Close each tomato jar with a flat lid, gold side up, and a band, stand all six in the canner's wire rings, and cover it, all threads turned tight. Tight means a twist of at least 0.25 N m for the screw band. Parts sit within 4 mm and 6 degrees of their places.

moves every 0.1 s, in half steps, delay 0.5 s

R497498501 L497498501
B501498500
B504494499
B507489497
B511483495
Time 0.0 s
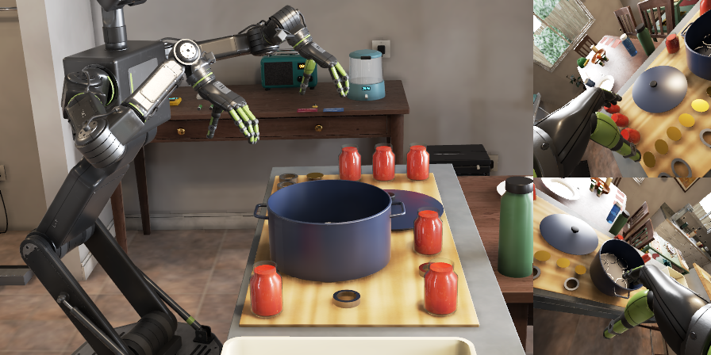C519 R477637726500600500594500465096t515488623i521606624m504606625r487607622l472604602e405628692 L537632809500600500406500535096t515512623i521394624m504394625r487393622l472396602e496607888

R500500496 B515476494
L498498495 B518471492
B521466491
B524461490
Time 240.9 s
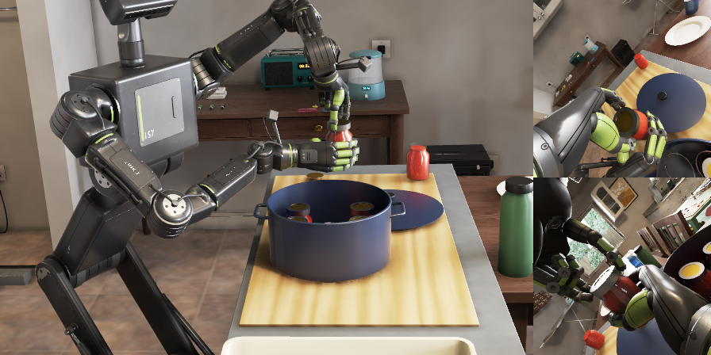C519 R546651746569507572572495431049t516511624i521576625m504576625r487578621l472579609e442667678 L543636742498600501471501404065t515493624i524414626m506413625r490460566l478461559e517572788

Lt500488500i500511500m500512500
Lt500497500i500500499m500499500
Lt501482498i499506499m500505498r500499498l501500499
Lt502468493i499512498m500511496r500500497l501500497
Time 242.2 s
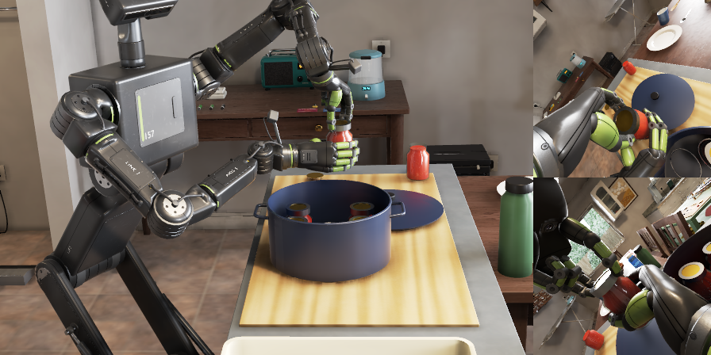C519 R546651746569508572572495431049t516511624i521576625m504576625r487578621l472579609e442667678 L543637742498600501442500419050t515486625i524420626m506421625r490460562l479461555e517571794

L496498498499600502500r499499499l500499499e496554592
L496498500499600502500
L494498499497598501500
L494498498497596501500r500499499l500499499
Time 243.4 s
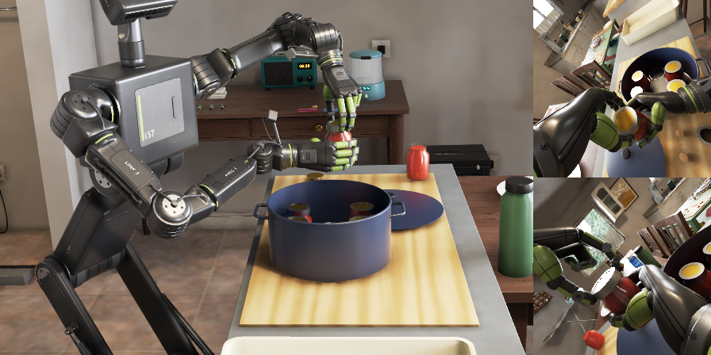C519 R545651746569507572572495431049t514511624i521575625m504576625r487578621l472580609e441667678 L543637743499600502466498594050t515486624i523420625m506421625r490458556l478458551e517595837

Rt505529495i499487498r500495500l499496501 L496498500500546500500t497464490i500521497r500499500
Rt505524497i499489499m500494498l499495501 L495498502502520501500
Rt504521497i500490499 Lt493464490
Rt504520498i500490499r500497499l500497500
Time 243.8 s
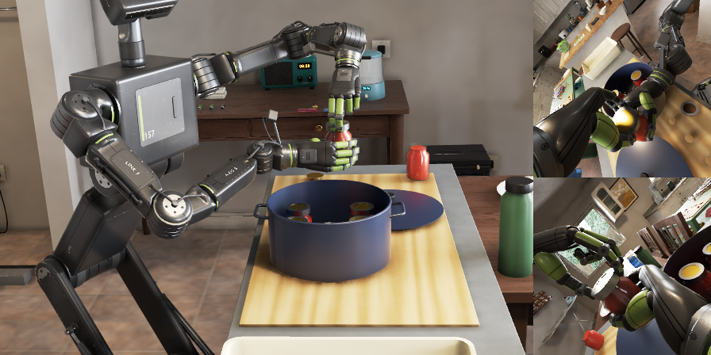C519 R546651746569508572572494431049t513511624i521575625m504576625r488578621l474581609e441667678 L544637743499600501528499596050t519486625i522420625m506422625r490458556l478458551e522600830

Rt503516499i500492499m500496499l500498500 Lt491464489
Rt501506500i500497500m500499500r500499500l500499500
Rt499500500i500501500m500501500r500501500l500501500
Rt499498500i500503500m500504500r500504500l500503500
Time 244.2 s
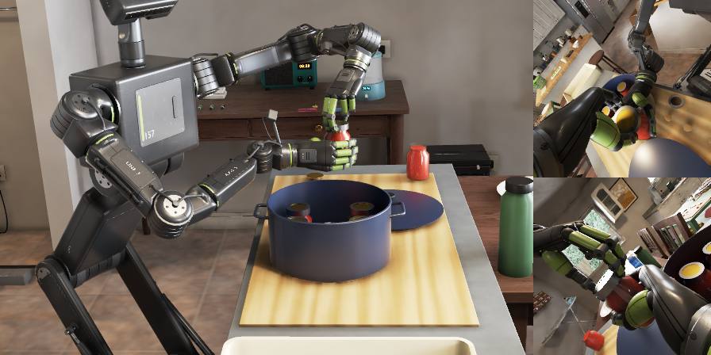C519 R546651747570507571572494430042t514516623i520573624m504572624r488575621l473581609e442667679 L544637742499600500557501582050t522485625i523419626m505422625r490457556l478458551e525601823

Rt499497500i500504500m500506500r500506500l500504500
Rt500487500i500518500m500514501r500515500l500511499
Rt501480500i500525500m500522501r500522500l500513497 Lt505465491i498518497m499519495
Rt501485500i500517500m500518501r500516500l500508498
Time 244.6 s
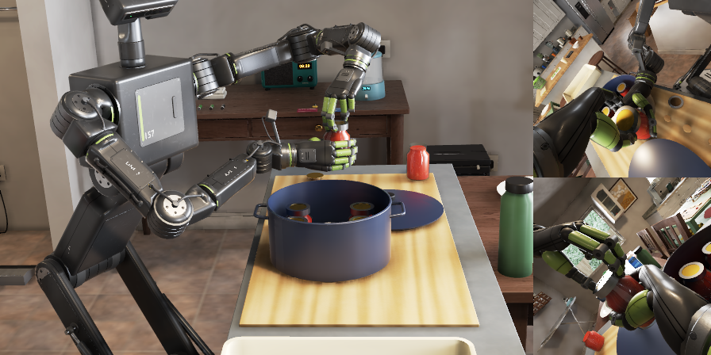C519 R545651747570507571571494430044t515514624i521574625m504572624r487574621l473581609e441668679 L543637742498600500557501582050t520485625i523419626m505422625r490457556l478458551e525601823

Rt501497500i500505500l499505498 Lt509466492i498517497
Ri500498500 Lt509467492i497516497m499518495
R494498498t500503500
R482496481 Lt507467492m499517496
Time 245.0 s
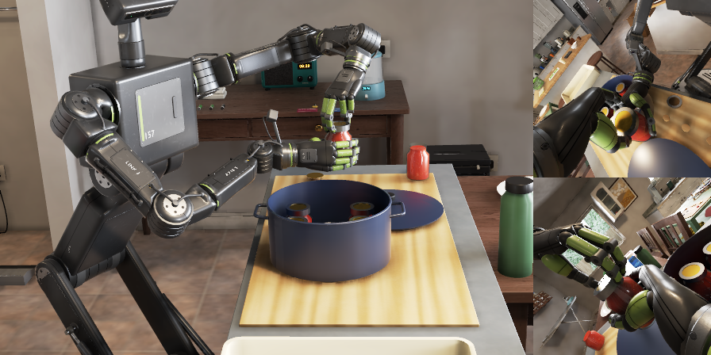C519 R546651746569507572572495431058t514507624i521582625m504579624r487582621l473588609e442667678 L543637743499600500558500581050t507485624i525421626m507420625r490457556l478458551e525601823

R463494460 Lt506466491m500517495
R442494436500508500500e454508450 Lt505465491i498518497
R429494422500518500500e441514449 L495494496
R424494413500528500500e435524464 L493494475500488500500
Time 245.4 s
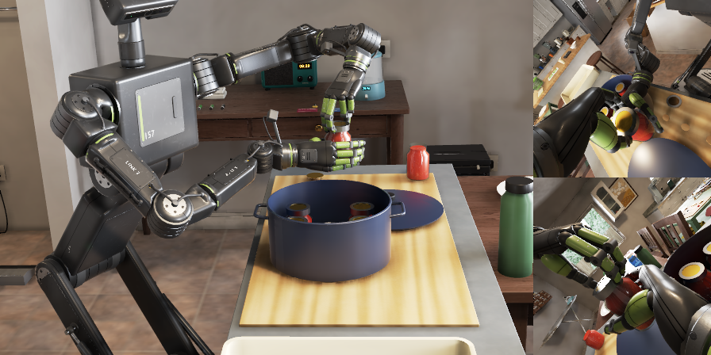C519 R546651746569508572572495431087t515495624i521598625m504597625r487598621l472598606e442667678 L543637743499600501559500581050t511486624i525421626m506421625r490457556l478458551e525601823

R424496409500538500500e435530479 L489496450500474500500
R426498408501544498500e439530489 L483494423500462500500
R426500408501546498500e445528496 L481494407502452501500
R429500407500548500500e449528502 L480492400502442501500
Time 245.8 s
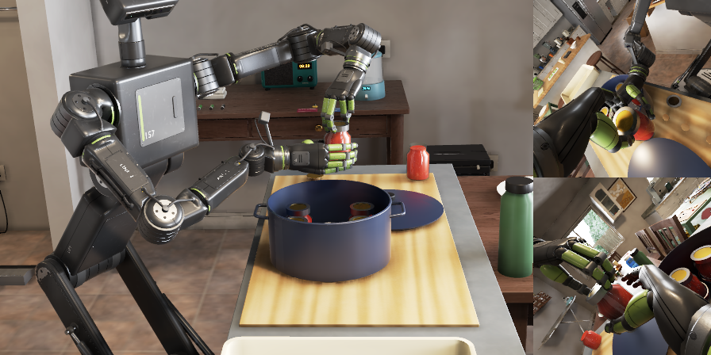C519 R539651738571508570571495429086t515496624i521597625m504597625r487598621l472598606e435668671 L543637743499600501559500581050t514486624i524420626m506421625r490457556l478458551e525601823

R429498407500550500500e456524507 L480494400500438500500
R431498407500552500500e462520508 L480492400500434500500
R431500407501550498500e465516505 L481494401500432500500t505464490i498518496
R431500407501550498500e467512501 L480494400501432498500e481436412
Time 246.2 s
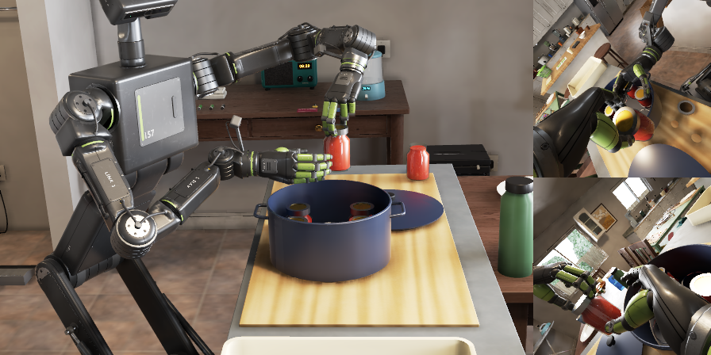C519 R524650718586508550550496414086t515496624i521597625m504597625r487598621l472598606e421674664 L542637733498600501544500590050t514486624i524421626m506421625r490457556l478458551e526599819

R433500406498548499500e468508497 L480498400501432498500e471434399
R436498410498544499500e462510503 L481508401501434498500e463444387
R438500415500538500500e456516512 L483526406501436498500t503463490i498519497m499517495e459464381
R450500433500528500500 L486548420501438498500e458482384
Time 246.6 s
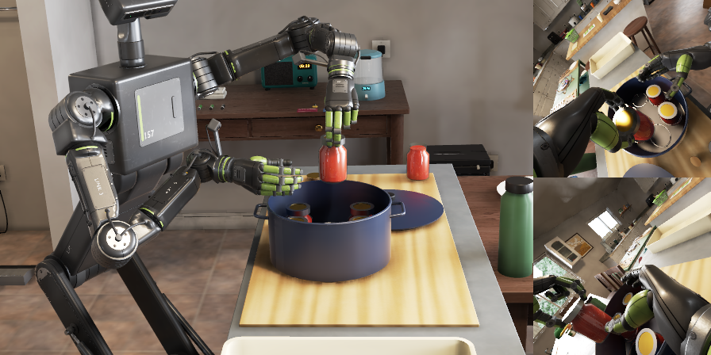C519 R512650699597509521522496402086t515496624i521597625m504597625r487598621l472598606e411679664 L539637714497600502507499600050t514486624i524420626m506421625r490457556l478458551e527592808

R466500453498520499500 L490566437501444498500e468512395
R480498474 L493582460501456498500e493548423
R494498493500504500500 L497588477498470499500e514574452
L499578493498484499500e521574476
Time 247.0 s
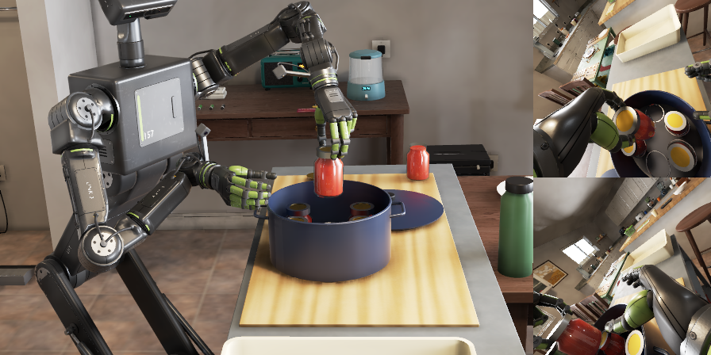C519 R498651678599508486487495401086t515496624i521597625m504597625r487598621l472598606e403681664 L535638692495600501459497591050t516486624i524420625m506422625r490457556l478458551e521579787

L499558502e519560491
L498528504e512534498
hold
L497496501
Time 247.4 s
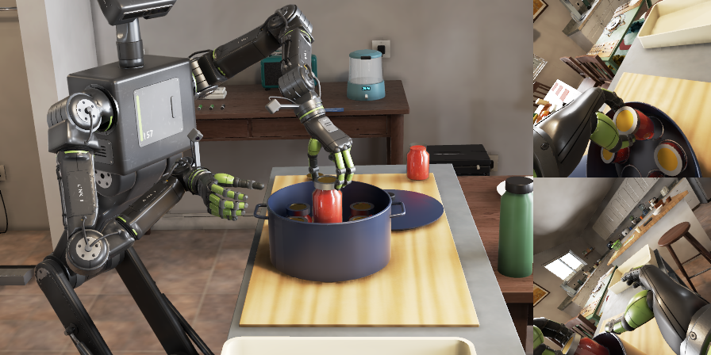C519 R489651663594508468468495405086t515496624i521597625m504597625r487598621l472598606e397682664 L532653675495600501423496564050t516486624i523420626m505422625r490457556l478458551e516581765

hold
hold
hold
hold
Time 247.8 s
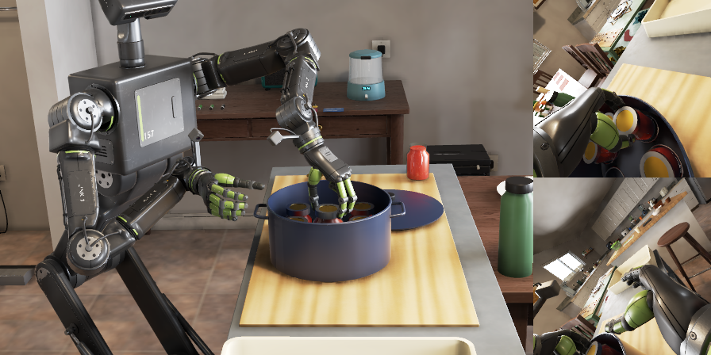C519 R489651663594508468468495405086t515496624i521597625m504597625r487598621l472598606e397682664 L532667674495600500419496558050t516486624i523420626m505422625r490457556l478458551e520594762

L498494504t502463490i499520496
R500498504 L500492504
L502492505
hold
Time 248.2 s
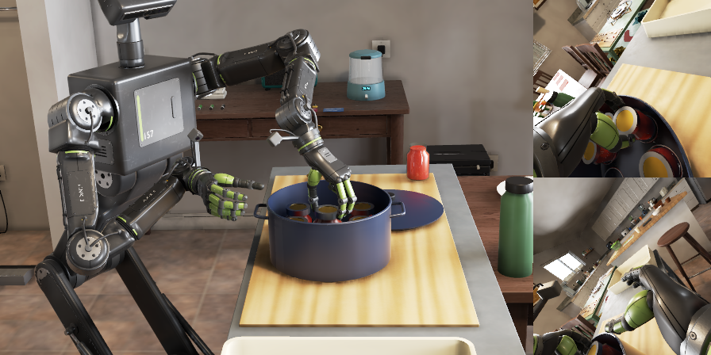C519 R489651663594508468468495405086t515496624i521597625m504597625r487598621l472598606e397682664 L532667674495600500419496558050t516486624i523420626m505422625r490457556l478458551e520594762

hold
hold
L499508502
L501522503
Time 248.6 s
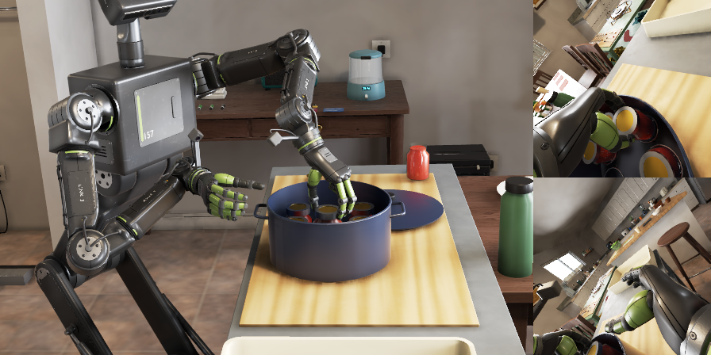C519 R489651664594508468468495405086t515496624i521597625m504597625r487598621l472598606e397682664 L532667674495600500419496558050t515486624i524420626m505421625r490457556l478458551e520594762

L499530502
L500528500e506530496
L497528501e509536499
L498526504
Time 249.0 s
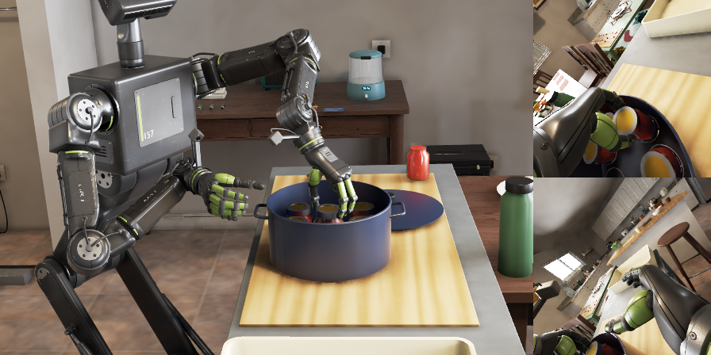C519 R489651664594508468468495405086t515496624i521597625m504597625r487598621l472598606e397682664 L532667674495600500419496558050t515486624i524420625m506421625r490457556l478458551e520594762

L498520504
L499512502
L497504501
hold
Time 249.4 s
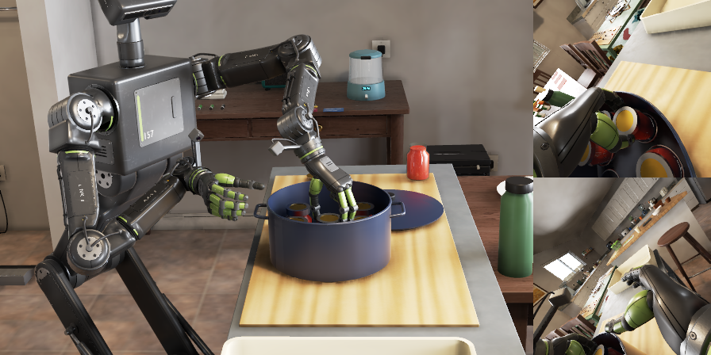C519 R489651664594508468468495405086t515496624i521597625m504597625r487598621l472598606e397682664 L533672674495600500419496558050t515486624i524420625m506421625r490457556l478458551e521598761

hold
L499500502
hold
hold
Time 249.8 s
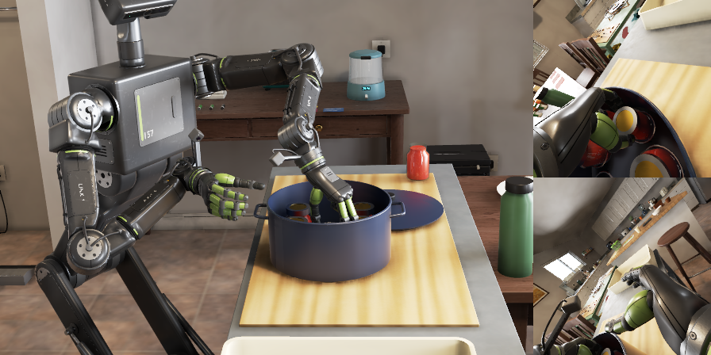C519 R489651664594508468468495405086t515496624i521597625m504597625r487598621l472598606e397682664 L533678674496600500419496558050t515486624i524420625m506422625r490457556l478458551e521603761

Lt501481497i499510499m500509498
Lt500499500i500500501m500501500
Lt500502500i500498500m500498500
Lt500503500i500496500m500496500
Lt500510499i500490499m500490500r500501502l500501501
Lm500491500r500500504l501503503
Lt500504500i500497500m500496500r500501503l500501504
Lt500499500r500502506l500501503
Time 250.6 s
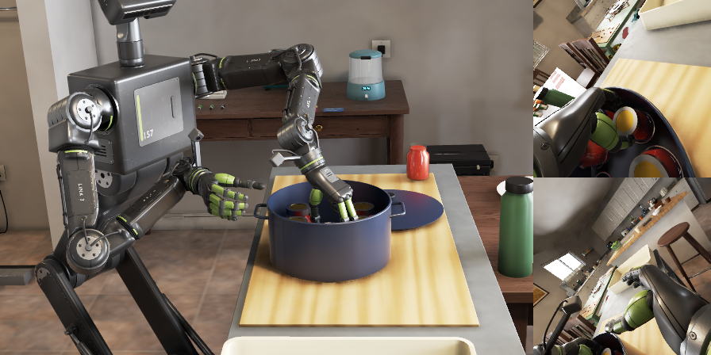C519 R489651664594508468468495405086t515496624i521597625m504597625r487598621l472598606e397682664 L533678674496600500419497558052t515487624i524420626m506421625r490457556l478458551e521603761

L500484504t500497500m501501500r500502505l501501506
L503458508t500498500i500501500r500501505
L513436521500498500500t500496501i499502500m500502500
L528424542500496500500t501491501i499504500m500504500r500500499l500499500
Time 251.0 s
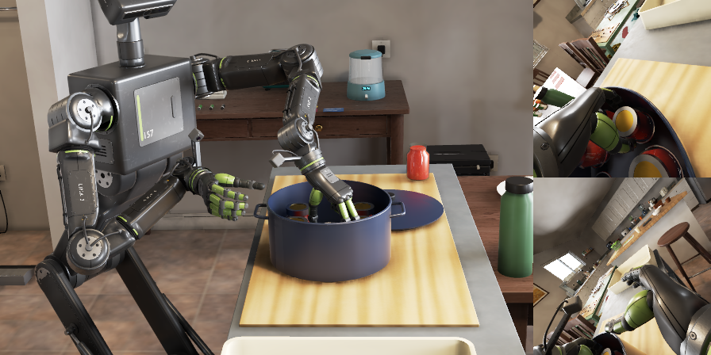C519 R489651664594508468468495405086t515496624i521597625m504597625r487598621l472598606e397682664 L533679674496600500419496558066t515494624i524413625m506414625r490458557l478459551e521603761

L544428564500494500500t500499500i500501500m500501500r500500501l500500501e515458567
L559444582500492500500e516464579
L565464593501492498500l500500501
L567480594501492498500
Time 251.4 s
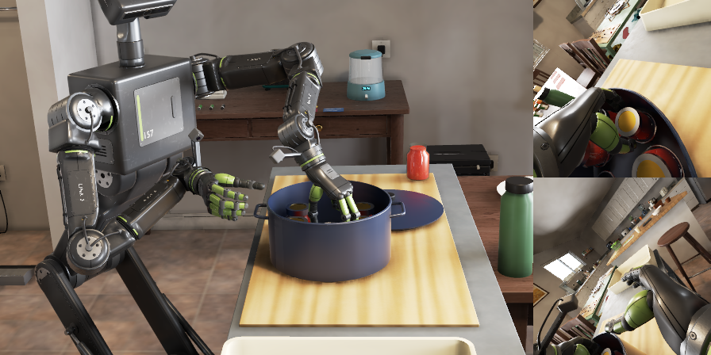C519 R489651664594508468468495405086t515496624i521597625m504597625r487598621l472598606e397682664 L533675675496600500419496558068t515495624i524412626m506412625r490460564l479461558e522601762

L568492596501490498500
L568494596501490498500e509504582
L566496595501490498500e503504580
L567496594500490500500e500506572
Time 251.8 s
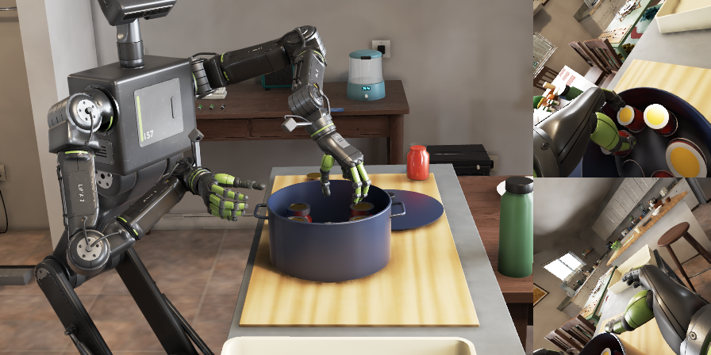C519 R489651664594508468468495405086t515496624i521597625m504597625r487598621l472598606e397682664 L542661687496600500416497554062t515491624i524414626m506414625r490460566l479461560e525593776

L566498595503490499500
L563496596501490498500
L559500601501488498500
L556498602501488498500e486512568
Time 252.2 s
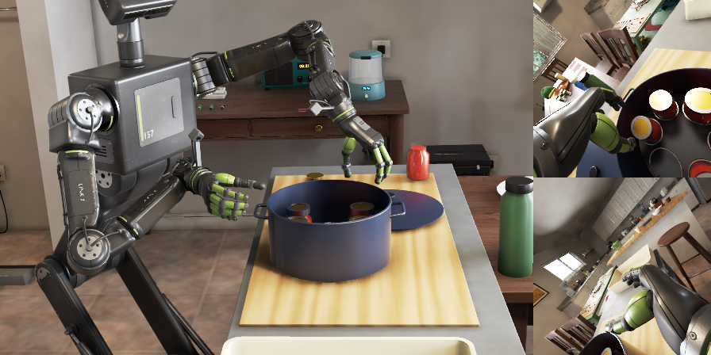C519 R489651664594508468468495405086t515496624i521597625m504597625r487598621l472598606e397682664 L557658708497600500413498548064t515493624i524414625m506414625r490460566l479461560e528593795

L552496603501488498500e483510565
L550496602501488498500e482516562
L547498605501488498500e481522559
R498500499 L542496607501490498500e477520560
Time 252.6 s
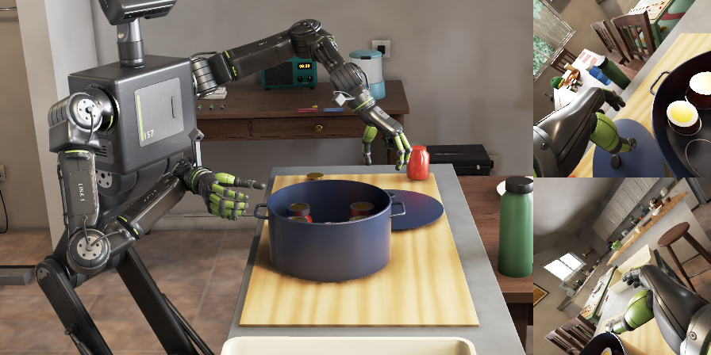C519 R489651664594508468468495405086t515496624i521597625m504597625r487598621l472598606e397682664 L571658729498600500409498542064t515493624i524414625m506414625r490460566l479461560e527595812

L539496608501490498500e474516556
L536496609501488498500
L532496609501488498500
L531494611501490498500
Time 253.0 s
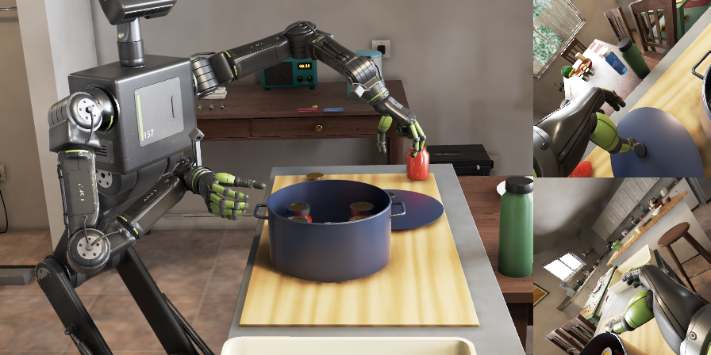C519 R489651664594508468468495405086t515496624i521597625m504597625r487598621l472598606e397682664 L583658751499600500406499533064t515493624i524414625m506414625r490460566l479461560e523599827

L530496613501490498500
L530498613501490498500
L531500611501490498500
L532504609501490498500
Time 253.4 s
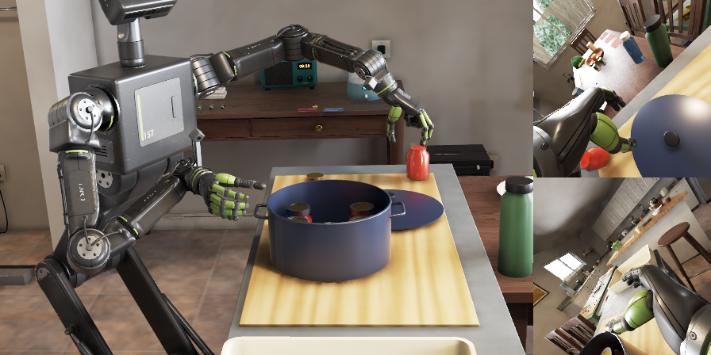C519 R489651664594508468468495405086t515496624i521597625m504597625r487598621l472598606e397682664 L592659775500600500403500526064t515493624i524414625m506414625r490460566l479461560e518603839

L528514603501492498500
L525532595501492498500
L519544573501494498500
L509548541501496498500
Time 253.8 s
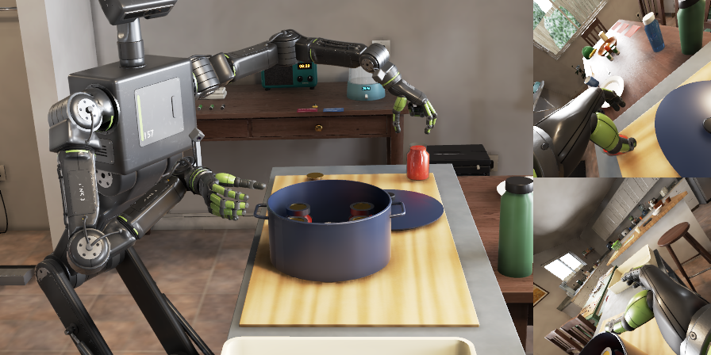C519 R489651664594508468468495405086t515496624i521597625m504597625r487598621l472598606e397682664 L599658800501600500402501518064t515493624i524414625m506414625r490460566l479461560e512608848

L503536514501496498500
L498516504
L496500498
hold
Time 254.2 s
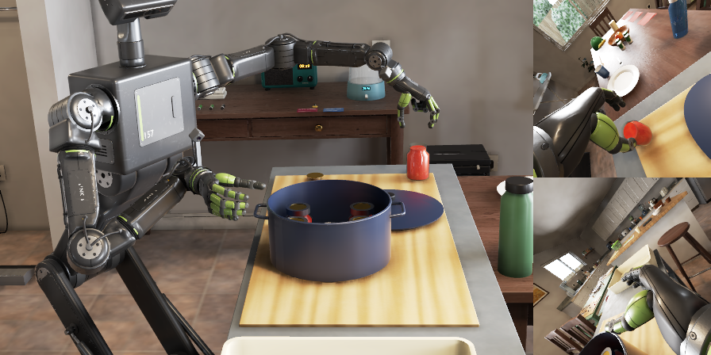C519 R489651664594508468468495405086t515496624i521597625m504597625r487598621l472598606e397682664 L605663823501600500401501512064t515493624i524414625m506414625r490460566l479461560e509612852

hold
hold
hold
hold
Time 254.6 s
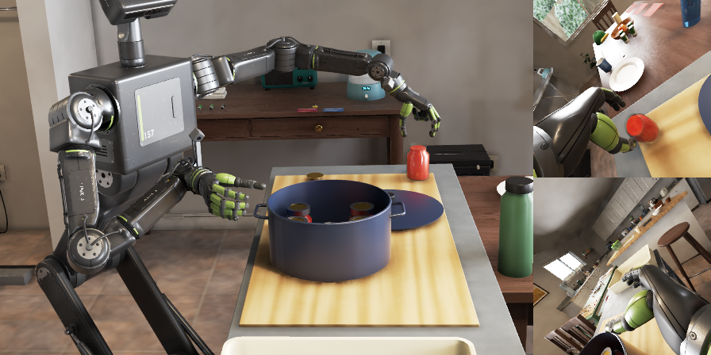C519 R489651664594508468468495405086t515496624i521597625m504597625r487598621l472598606e397682664 L607671828502600500400502509064t515493624i524414625m506414625r490460566l479461560e509613852

L495498496
hold
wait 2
L498514499499500502500
L498530499
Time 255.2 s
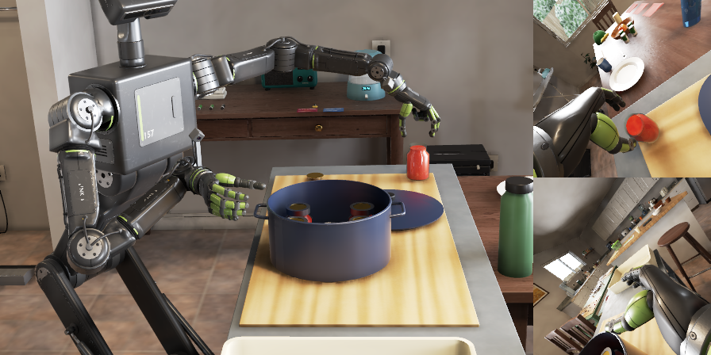C519 R489651664594508468468495405086t515496624i521597625m504597625r487598621l472598606e397682664 L607671828502600500400502509064t515493624i524414625m506414625r490460566l479461560e509613852

L498538499
L497536501
L498526499
L498516499
hold
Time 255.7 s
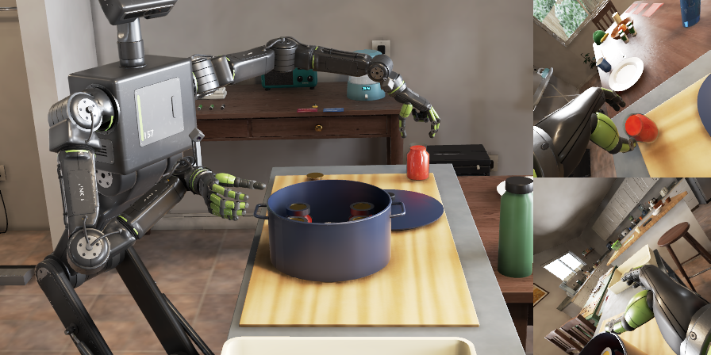C519 R489651664594508468468495405086t515496624i521597625m504597625r487598621l472598606e397682664 L607672828501600500400501509064t515493624i524414625m506414625r490460566l479461560e510613851

hold
hold
Lt500487500i500512500m500512500
hold
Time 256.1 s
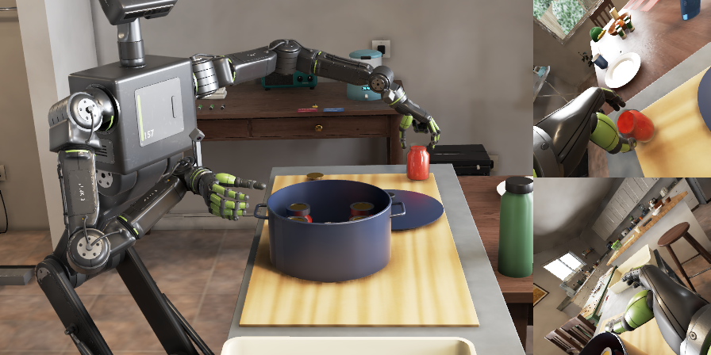C519 R489651664594508468468495405086t515496624i521597625m504597625r487598621l472598606e397682664 L607680828501600500400501509064t515493624i524414625m506414625r490460566l479461560e511614850

Lt500489500i500511500m500511500
Lt501498500i500499500m500499500l500500499
Lt501491499i499501499m500501499r500500497l500500498
L496498498t501484497i499504499m500505498l501500497
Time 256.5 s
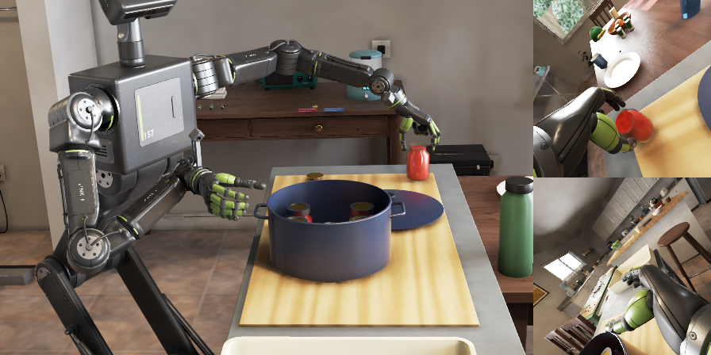C519 R489651664594508468468495405086t515496624i521597625m504597625r487598621l472598606e397682664 L607681828501600500400501509064t515493624i524414625m506414625r490460566l479461560e511615850

Li499506499r500500497
Lt501483497i499510499m500510498r500500497l501499497
Lr500500497
Lr500500497l500500498
Lt501482497r500500497l500500498
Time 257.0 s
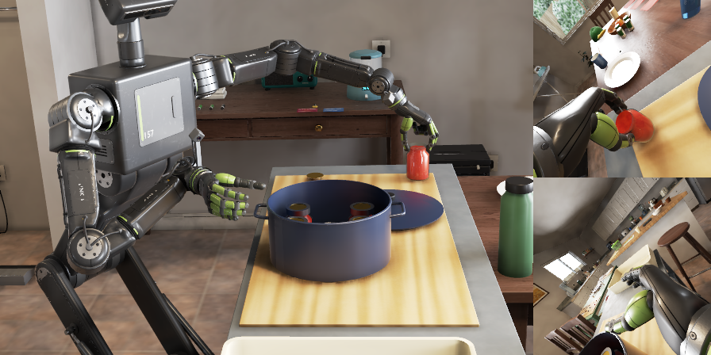C519 R489651664594508468468495405086t515496624i521597625m504597625r487598621l472598606e397682664 L607681828501600500400501509047t515484625i524423626m506422625r490460565l478461559e511615850

L495486496500502500500i500508499l500500498
L491468492r500499497l500499498
L479448474498506499500
L459436448498514499500
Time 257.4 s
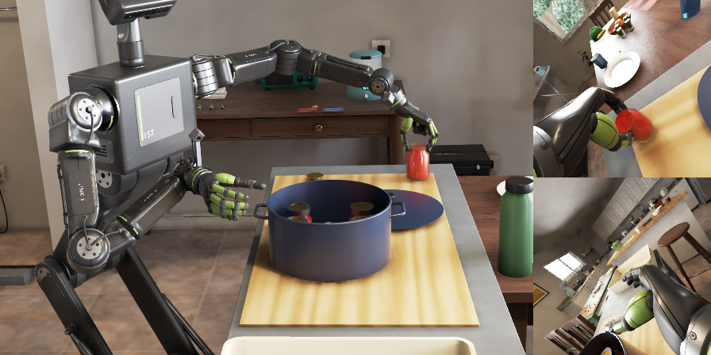C519 R489651664594508468468495405086t515496624i521597625m504597625r487598621l472598606e397682664 L607681828501600500400501509044t515483624i523424625m507424625r490460561l479460555e511615850

R501498509e510510517 L442434427501522498500r499499499l500499499
R513498530501498498500e523522542 L430442414501528498500
R530496552501494498500e539526556 L426452408500532500500
R544496571502490501500e555518556 L427458406499536502500r500498499l500500499
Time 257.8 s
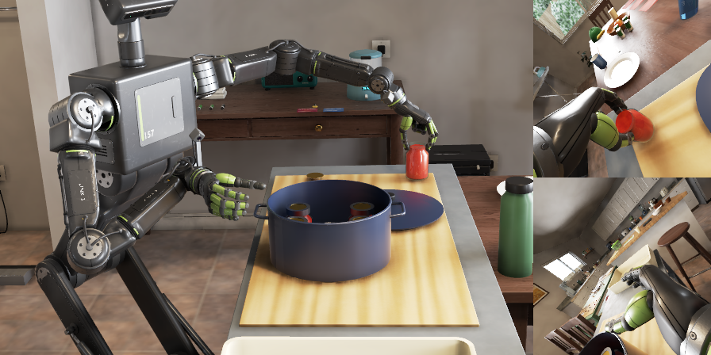C519 R490651664594508468468495405086t515496624i521597625m504597625r487598621l472598606e397682664 L606680828501600500400501510044t515483624i524424626m507424625r490460559l479460553e510614851

R552496583502484501500e558508547 L427458406499538502500
R556494589502476501500e552502535 L426454403499538502500
R554494588502466501500e539498521 L424454403499538502500
R553494585502456501500e528492505 L424456403500540500500
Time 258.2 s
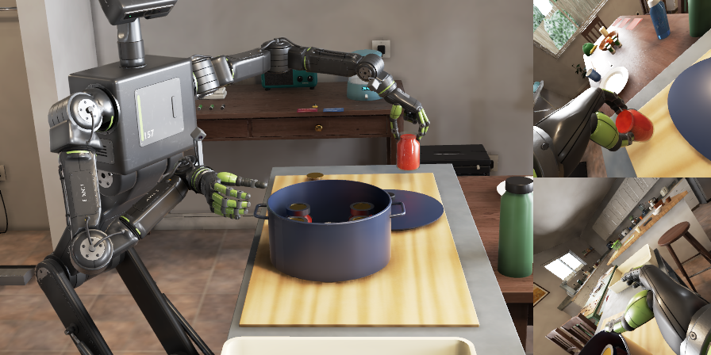C519 R490651666594508468468495405086t515496624i521597625m504597625r487598621l472598606e399684668 L598669816502600500402502522044t515483624i524424626m507424625r490459557l478459552e505615856

R555496584504446502500e520488489 L423456404500540500500
R558494583504438502500e517480470 L425456405499538502500
R559494582504430502500e519472456 L427456406499536502500
R561494582504426502500e524460443 L425456405500536500500e528464464
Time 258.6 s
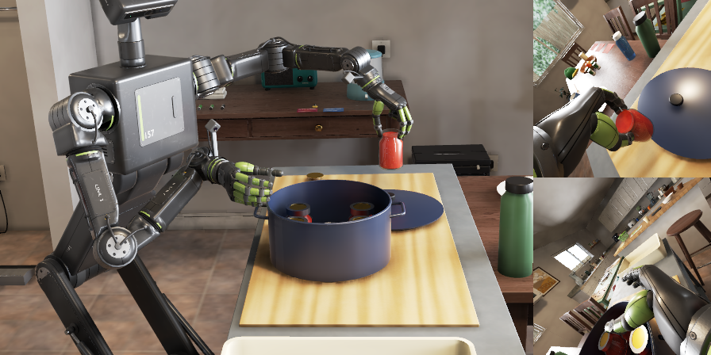C519 R502650685597509479480496402086t515496624i521597625m504597625r487598621l472598606e410686678 L581659793501600500413501549044t515483624i524424626m507423625r490457556l478458551e504615857

R560496580502426501500e533450442 L426458408500534500500e528460460
R559496575503430499500e543444449 L429458411500530500500e530462456
R551498563503448499500e547452472 L439466424499524502500e525468456
R539498547502476501500 L454472444497516501500
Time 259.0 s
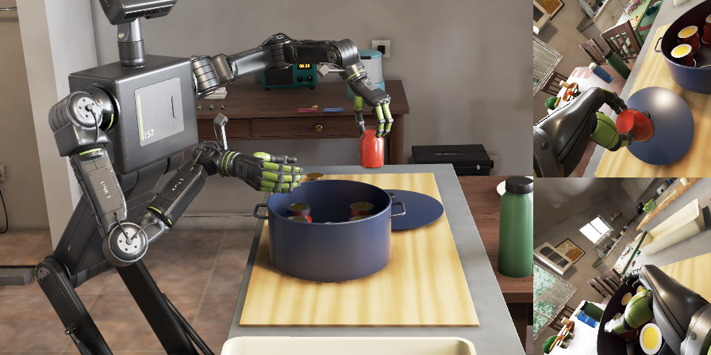C519 R515650705598510517517498402086t515496624i521597625m504597625r487598621l472598606e415684677 L565651772501600499431501572044t515483624i524424626m507423625r490457556l478458551e508611853

R523498532 L470480468497510501500
R507498514500498500500 L484488487500504500500
hold
L496494498
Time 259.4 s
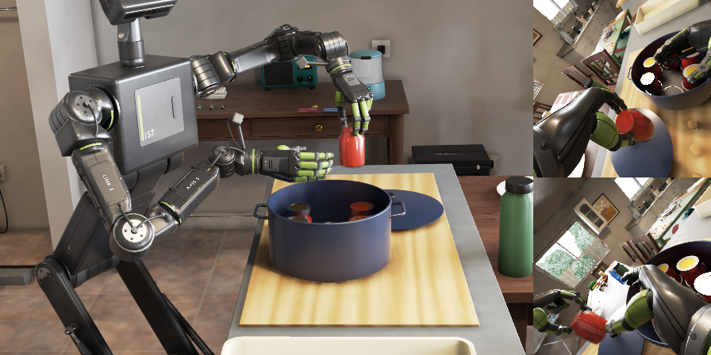C519 R528649725576509564565499424086t515496624i521597625m504597625r487598621l472598606e423674666 L550643752501600500451501587044t515483624i524424626m507423625r490457556l478458551e514603844

hold
hold
hold
hold
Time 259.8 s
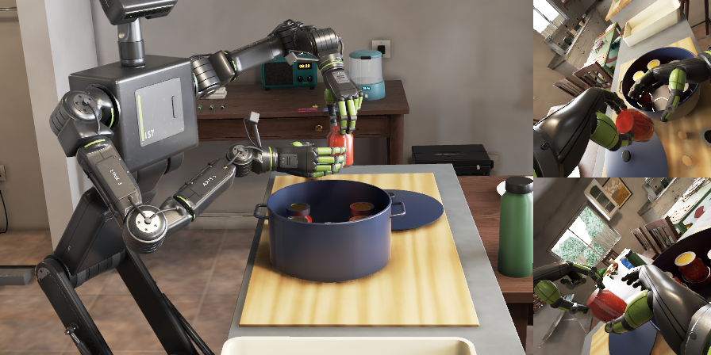C519 R534649733568509572573500431086t515496624i521597625m504597625r487598621l472598606e429672668 L544639743500600499459501591044t515483624i524424626m507423625r490457556l478458551e517599839

hold
R496498498
R495498496
hold
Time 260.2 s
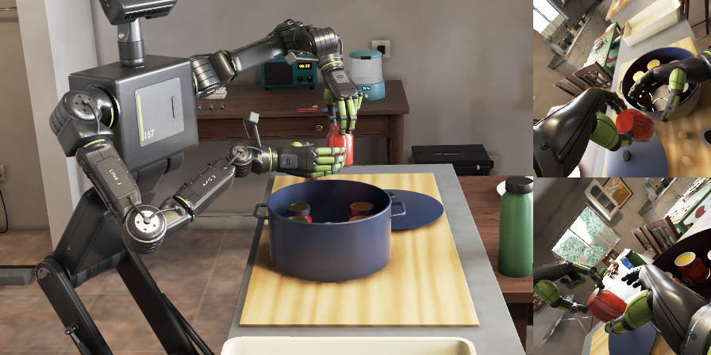C519 R533650732568509573573500431086t515496624i521597625m504597625r487598621l472598606e428671667 L544639743500600499459501591044t515483624i524424626m507423625r490457556l478458551e517599839

hold
hold
R513502521
R528506540e535502541
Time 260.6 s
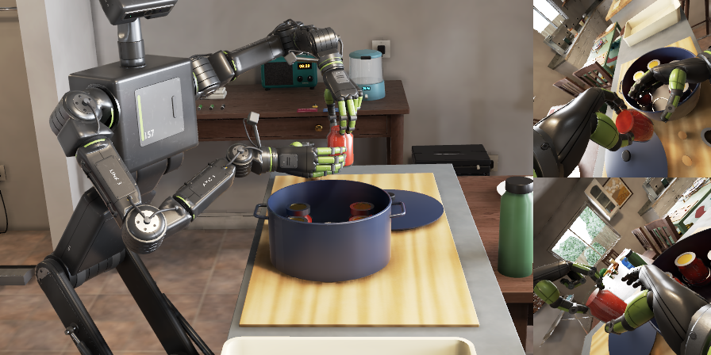C519 R533650732568509572573500431086t515496624i521597625m504597625r487598621l472598606e428671667 L544639743500600499459501591044t515483624i524424626m507423625r490457556l478458551e517599839

R538506553e542500550
R541506552e543498553
R534504543e535496545
R524502530e529490528
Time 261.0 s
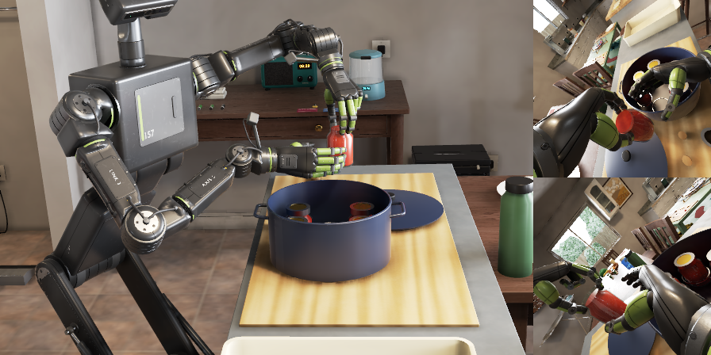C519 R533650732568509572573500431086t515496624i521597625m504597625r487598621l472598606e428671667 L544639743500600499459501591044t515483624i524424626m507423625r490457556l478458551e517599839

R511498515e519488512
hold
hold
Rt500506500i500493500m500494500r500493500l500495502
